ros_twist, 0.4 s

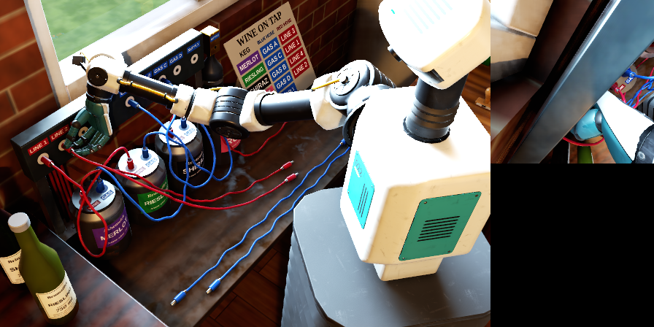R 602 -459 289, 74 53 -42, -35 -23 -91, 9, tips 14 36 124, 22 59 127, 3 59 126, -13 54 122, -27 53 109. Base. Camera 357 524 1187, -13 -68 -72, -98 18 1

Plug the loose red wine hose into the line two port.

twist: {linear: {x: -0.018, y: 0.015, z: -0.003}, angular: {x: 0.02, y: 0.00, z: 0.03}}
gripper: {position: 0.017}
thumb: {thumb_x: -0.013, thumb_y: -0.113, thumb_z: 0.051}
index: {index_x: 0.004, index_y: 0.075, index_z: 0.026}
middle: {middle_x: 0.000, middle_y: 0.045, middle_z: 0.012}
ring: {ring_x: -0.001, ring_y: 0.042, ring_z: 0.005}
little: {little_x: -0.002, little_y: 0.031, little_z: 0.001}
cmd_vel: {linear: {x: 0.001, y: -0.001}, angular: {z: 0.000}}
